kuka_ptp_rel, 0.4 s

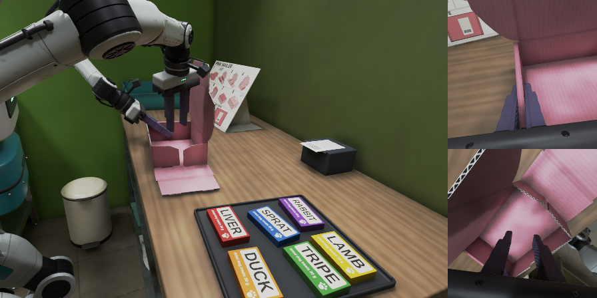R joints 121 24 -113 81 -54 71 121, 528 -59 123, 10 28 -96, -94 -29 -18, 40. L joints 112 42 -124 121 -143 51 92, 569 125 31, 75 -20 -63, -24 -97 1, 9. Torso joints 267. Base. Camera 224 -789 358, 51 78 -37, 85 -53 5

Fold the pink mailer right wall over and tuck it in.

R: PTP_REL {A1 1.72, A2 9.10, A3 -1.14, A4 7.25, A5 -5.32, A6 6.81, A7 -21.51}
L: PTP_REL {A1 -0.57, A2 0.07, A3 -0.04, A4 0.02, A5 -0.73, A6 0.06, A7 0.33}
L: GRIP(0.7)
